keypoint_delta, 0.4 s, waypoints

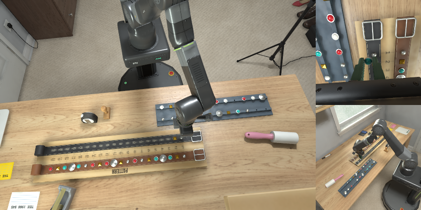R 69 838 277, 0 100 0, 9 0 -100, 17. Base. Camera 928, -5 90 43, 100 5 0

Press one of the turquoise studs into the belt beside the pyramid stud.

R432525478503500483499499518 B500500500
